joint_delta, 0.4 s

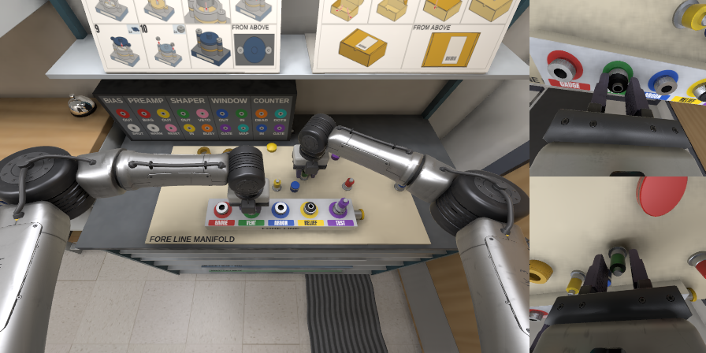R joints 78 27 -88 82 80 -84 55, 588 -129 44, 0 0 -100, 0 -100 0, 35. L joints 86 24 -97 108 84 -83 85, 455 37 82, 0 0 -100, 0 -100 0, 29. Torso joints 290. Base. Head 0 59. Camera 228 0 604, 52 0 -85, 0 -100 0

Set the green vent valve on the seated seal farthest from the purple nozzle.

R496500499498498503500465 L495499497498493504500471 B500500500 E500500
